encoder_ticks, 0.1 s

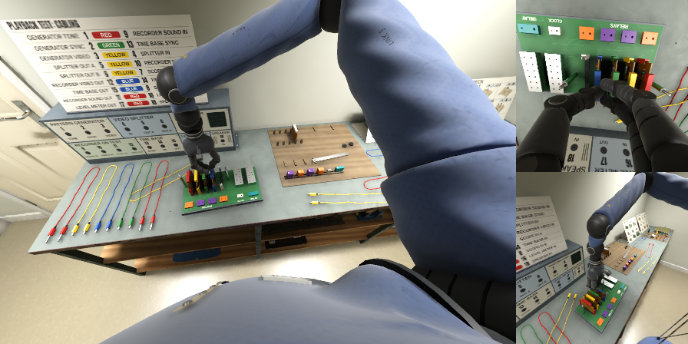R joints 107 5 -111 107 -67 10 96, 626 148 138, 0 -1 -100, -9 100 -1, 0, tips 0 -9 176, 15 6 178, -15 7 178. Torso joints 702. Base. Head -7 52. Camera 132 -11 711, 61 -7 -79, -12 -99 0
3264,2103,783,3267,1286,2162,3142,0,0,-9,176,15,6,178,-15,7,178,702,0,0,2048,1969,2637

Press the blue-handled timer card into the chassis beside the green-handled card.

3263,2104,783,3267,1287,2162,3142,0,0,10,166,15,-10,170,-15,-9,171,702,0,0,2048,1969,2637
